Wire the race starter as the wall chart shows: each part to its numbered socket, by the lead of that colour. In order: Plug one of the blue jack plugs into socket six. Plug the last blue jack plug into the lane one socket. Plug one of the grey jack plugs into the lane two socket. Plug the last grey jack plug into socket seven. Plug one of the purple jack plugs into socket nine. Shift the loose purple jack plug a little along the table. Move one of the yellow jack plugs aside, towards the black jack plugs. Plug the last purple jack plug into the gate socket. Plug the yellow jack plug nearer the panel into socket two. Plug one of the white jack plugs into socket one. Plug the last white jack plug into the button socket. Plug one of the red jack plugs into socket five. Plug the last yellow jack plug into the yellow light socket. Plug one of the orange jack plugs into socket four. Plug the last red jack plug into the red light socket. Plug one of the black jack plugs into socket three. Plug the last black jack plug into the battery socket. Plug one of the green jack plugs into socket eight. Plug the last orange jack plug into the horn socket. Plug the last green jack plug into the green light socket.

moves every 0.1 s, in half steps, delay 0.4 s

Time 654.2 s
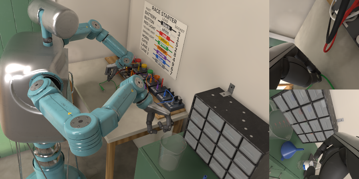C535 R541674427515587452596500530012t517528607i517566608m507543574e478630378 L478741619475593472575500434000t513458624i517450625m507455563e450654618

hold
hold
hold
hold
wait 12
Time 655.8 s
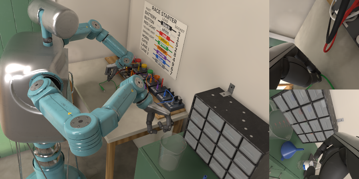C535 R541674427515587452596500530012t517528607i517566608m507543574e478630378 L478741619475593472575500434000t513458624i517450625m507455563e450654618

hold
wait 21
L506500501502504499500
L513500498502506499500
L525498498503510498500
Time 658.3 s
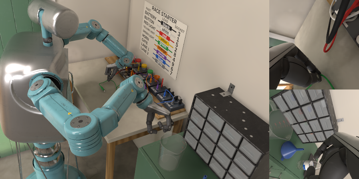C535 R541674427515587452596500530012t517528607i517566608m507543574e478630378 L478741619475593472575500434000t513458624i517450625m507455563e450654618

L532496498504514495500
L538494497506516494500
L540492495507516493500
L539492494506518491500
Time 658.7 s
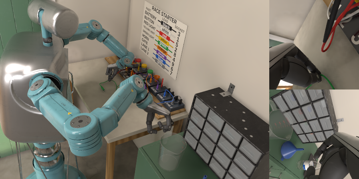C535 R541674427515587452596500530012t517528607i517566608m507543574e478630378 L480741619475593474573501432000t513458624i517450625m507455563e451654617

L539494494506520491500
L536494493506518491500
L529494493505514492500
L520494494504510495500
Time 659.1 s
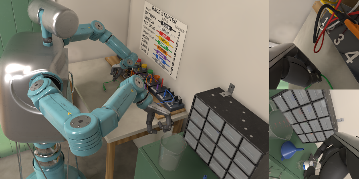C535 R541674427515587452596500530012t517528607i517566608m507543574e478630378 L488740618476595481565501424000t513458624i517450625m507455563e455654614

L512498497502508496500
L506500498
hold
hold
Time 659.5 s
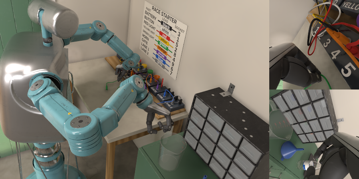C535 R541674427515587452596500530012t517528607i517566608m507543574e478630378 L495739617480597487555500416000t513458624i517450625m507455563e458653612

hold
hold
hold
hold
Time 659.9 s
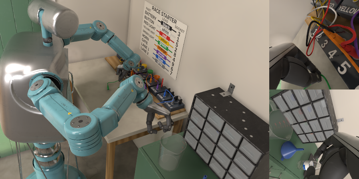C535 R541674427515587452596500530012t517528607i517566608m507543574e478630378 L496738617481597488553500415000t513458624i517450625m507455563e459653611

hold
hold
hold
hold
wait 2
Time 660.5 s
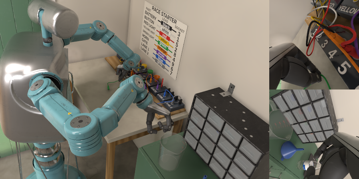C535 R541674427515587452596500530012t517528607i517566608m507543574e478630378 L496738617481597488553500415000t513458624i517450625m507455563e459653611

hold
hold
hold
hold
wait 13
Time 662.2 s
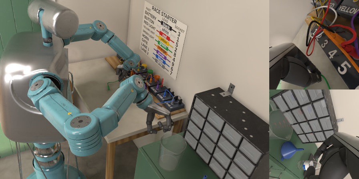C535 R541674427515587452596500530012t517528607i517566608m507543574e478630378 L496738617481597488553500415000t513458624i517450625m507455563e459653611

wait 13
L502500496500504500500
L505498492502508499500
L510498486502516496500
L513498480503522493500e505488497
L515498476503526493500e507486496
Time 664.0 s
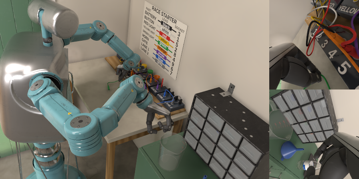C535 R541674427515587452596500530012t517528607i517566608m507543574e478630378 L496738617481597488552500415000t513458624i517450625m507455563e459653611

L515500476503526493500
L515500476501526494500
L514498477501526494500
L510498479501524494500e493508504
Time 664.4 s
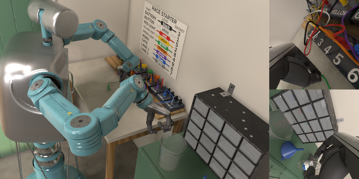C535 R541673427515587452596500530012t517528607i517566608m507543574e478630378 L499738613483598492541500409000t513458624i517450625m507455563e459651611

L509500480501522497500
L506500487501516497500
L505500492501508497500
L502500496
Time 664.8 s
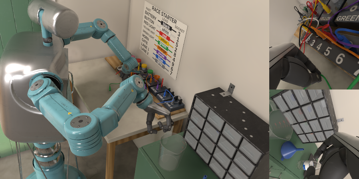C535 R541674427515587452596500530012t517528607i517566608m507543574e478630378 L502738608486599497522500402000t513458624i517450625m507455563e460649611

L502500499500502500500
L500500500t505482493
hold
Lt505487496i502513495
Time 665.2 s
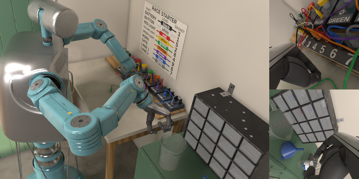C535 R541674427515587452596500530012t517528607i517566608m507543574e478630378 L503738606488599499512500401000t512458624i517450625m507455563e459650611

Lt505488496i502512495m500500501
Lt504491497i501508497m500500502
Lt504493498i500505498
Lt503493498m500499498
Lt503496499i500503499m500500499
L497498499t502497499i500503499m500501501
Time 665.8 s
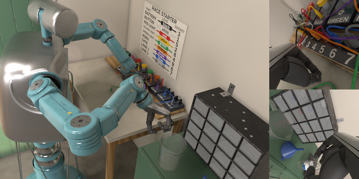C535 R541674427515587452596500530012t517528607i517566608m507543574e478630378 L503738606487599499512500401000t512458624i518450625m507455563e459650611

L493494500499504498500t502504500i500496501m500501505
L486486500499510498500t502514500i499486501m500502507
L475474502501518497500t501518500i498481500m500501508
L469468501501524497500t500515500i498484500m499500506
L470468498499528496500t500508500i499492499
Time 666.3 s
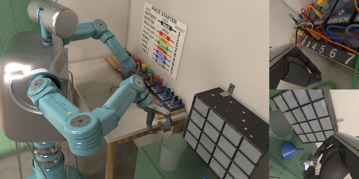C535 R541674427515587452596500530012t517528607i517566608m507543574e478630378 L503738606487599499512500401000t513458624i517448626m507455564e459650611

L475470497499528496500e456486531
L477472498499528498500m500500501e454498528
L482476498499524498500i499500500
L486482497501518497500t500499500
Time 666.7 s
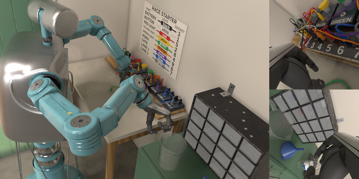C535 R541674427515587452596500530012t517528607i517566608m507543574e478630378 L498733606489599500499500400016t514475624i516431626m506457573e453647616

L490490499499512498500t501499500
hold
L498498501500500500500
hold
